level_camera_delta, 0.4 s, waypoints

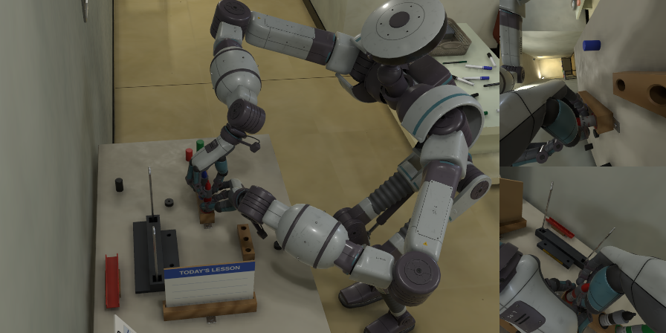R -72 1266 1487, 1 100 -2, -96 1 -27, 16, tips 20 40 152, 34 76 155, 8 76 154. L -74 1313 1483, -82 53 23, -27 0 -96, 15, tips 20 -41 153, 34 -77 154, 9 -75 154. Base. Camera 1384, 2 62 78, 100 -4 0

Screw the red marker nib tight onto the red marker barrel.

R500500500502564500484t505523492i497488496m500488495 L500500499500500500485t504478492i497516494m500509496 B500500500
